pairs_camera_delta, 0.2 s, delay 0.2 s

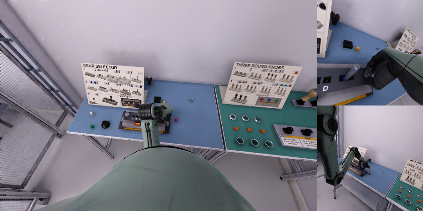R 21 74 815, 0 58 82, 67 -61 43, 18, tips 14 36 148, 32 73 150, 8 73 149, -14 51 67. Base. Camera 1647, 0 -58 -81

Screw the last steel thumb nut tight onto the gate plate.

position x=-1 y=-2 z=+1 rotation rx=-0.5 ry=+6.9 rz=+9.6 grip=-15 thumb thumb_x=+16 thumb_y=+27 thumb_z=-9 index index_x=-4 index_y=-14 index_z=-5 middle middle_x=-1 middle_y=-13 middle_z=-6 ring ring_x=+0 ring_y=+0 ring_z=+0
